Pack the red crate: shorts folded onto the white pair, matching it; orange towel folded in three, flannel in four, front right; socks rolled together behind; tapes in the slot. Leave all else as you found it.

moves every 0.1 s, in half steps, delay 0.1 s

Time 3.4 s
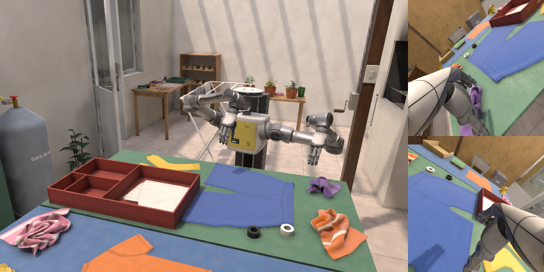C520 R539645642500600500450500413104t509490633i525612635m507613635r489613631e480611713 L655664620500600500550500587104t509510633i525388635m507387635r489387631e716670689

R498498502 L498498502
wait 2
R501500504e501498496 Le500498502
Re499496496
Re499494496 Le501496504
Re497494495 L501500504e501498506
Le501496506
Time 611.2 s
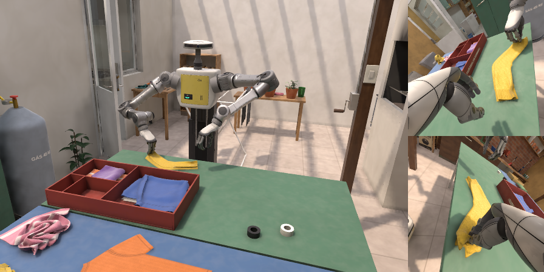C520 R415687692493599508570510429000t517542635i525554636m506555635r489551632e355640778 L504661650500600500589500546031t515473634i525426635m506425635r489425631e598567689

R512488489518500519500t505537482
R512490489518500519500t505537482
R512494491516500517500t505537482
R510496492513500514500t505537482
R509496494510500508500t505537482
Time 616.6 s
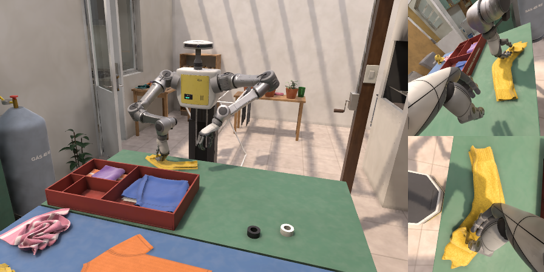C520 R430687676449569552548572450019t516533634i525568635m506568636r489569632e387630729 L504661650500600500589500546031t515473634i525426635m506425635r489425631e599567689

R500498502
hold
hold
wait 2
R497490503495500497500t500499500i500501500m500502500r500501500
R497482505492500491500
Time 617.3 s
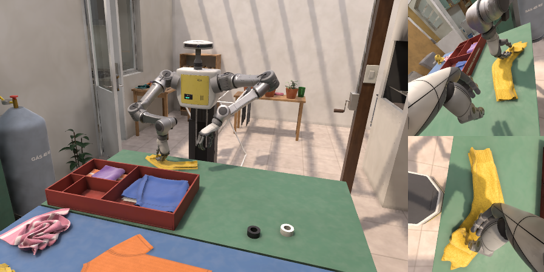C520 R430687676450570551549572450019t516533634i525568635m506568636r489569632e386630730 L504661650500600500589500546031t515473634i525426635m506425635r489425631e599567689

R495474507487500488500t500497500i500503500m500503500r500503500
R495470507484500485500t500499500i500501500m500501500r500501500
R491468508479500480500t499496500i500504500m500503500r500504500
R490470512477500476500t500499500i500501500m500501500r500501500
R485478517476500474500t499496500i500504500m500504500r500504500
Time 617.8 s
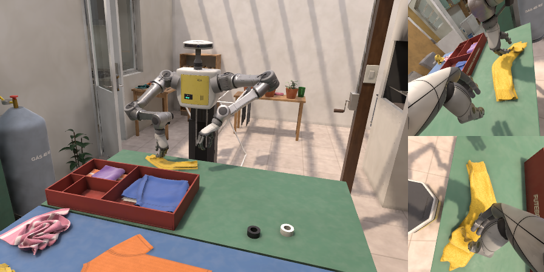C520 R430681677461583539558556440027t515529635i525572635m506572636r489573632e375631739 L504661650500600500589500546031t515473634i525426635m506425635r489425631e599567689

R480488521476500474500t500499500i500501500m500501500r500501500
R473494528476502474500t500497500i500503500m500503500r500503500
R465494536477502476500t500499500i500501500m500501500r500501500
R456494544475500477500t500498500i500502500m500502500r500502500
R453496549474500475500t500499500
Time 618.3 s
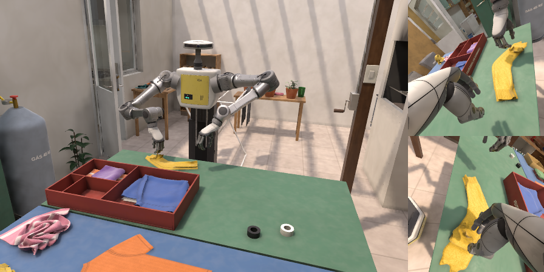C520 R424678683482597518567526431032t515527634i525575635m506575636r489576632e361637761 L504661650500600500589500546031t515473634i525426635m506425635r489425631e599567689

R455500548479500478500t500498500i500502500
R459500546484500481500i500501500m500501500r500501500
R467500536487500486500
R477500525492500490500
R489502515497500495500
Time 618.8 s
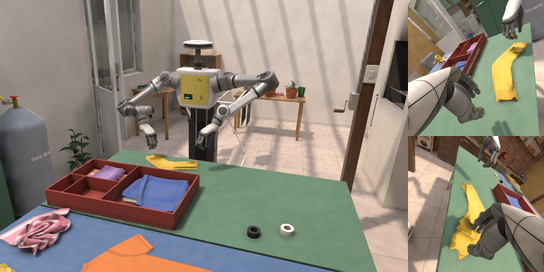C520 R414678693498600501570502428036t514525634i525577635m506577636r489577632e352638785 L504660650500600500589500546031t515473634i525426635m506425635r489425631e598567689

hold
hold
R500498502500500500500
R500498502
R500502502
R500508500498498500500m500499500
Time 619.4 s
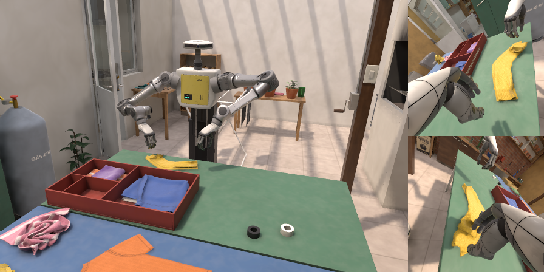C520 R413678694500600500570500428036t514525634i525577635m506577636r489577632e352638786 L504661650500600500589500546031t515473634i525426635m506425635r489425631e598567689

R498514500498496498500
R498518500498494498500t500501500i500499500r500499500
R498524500498494498500
R500528498497494497500i500499500m500499500
R500528498497494497500t500501500r500499500
